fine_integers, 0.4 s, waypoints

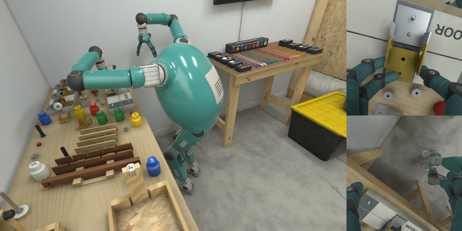R 356 -200 1061, 0 0 -100, -100 1 0, 126, tips 0 -75 146, 12 74 147, -12 74 147. L 451 138 942, -7 -9 -99, -83 55 1, 37, tips 0 28 145, 12 -34 147, -12 -17 144. Base. Camera -387 948 1443, 36 -73 -57, -92 -40 -7
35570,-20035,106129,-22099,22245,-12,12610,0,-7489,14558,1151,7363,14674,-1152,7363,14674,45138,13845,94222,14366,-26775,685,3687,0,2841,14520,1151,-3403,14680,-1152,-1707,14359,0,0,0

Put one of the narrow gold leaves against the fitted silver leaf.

35554,-20048,106135,-22097,22245,-14,12610,0,-7487,14559,1152,7360,14675,-1151,7360,14675,45088,13794,93283,14363,-26793,687,2180,0,1449,14100,1151,-1233,14178,-1152,-1674,14347,-1,-26,1
